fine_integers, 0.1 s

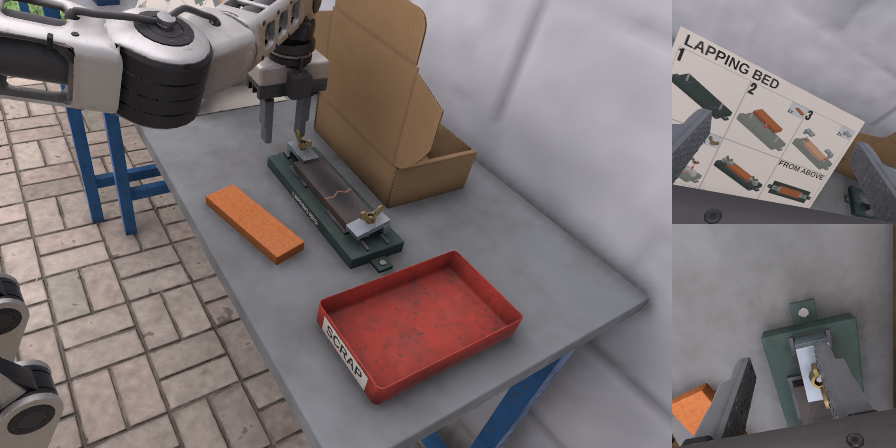R 569 -167 918, 0 0 -100, 100 -9 0, 48. L 439 304 1221, 91 -21 -37, -9 -95 32, 110. Camera 174 -745 1335, 52 55 -65, 80 -59 14
56885,-16746,91812,-23212,-21144,25,4773,43869,30446,122106,23622,1453,15425,11000

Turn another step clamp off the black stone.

56867,-16757,91788,-23202,-21116,36,4773,43892,30467,122086,23622,1459,15420,11000
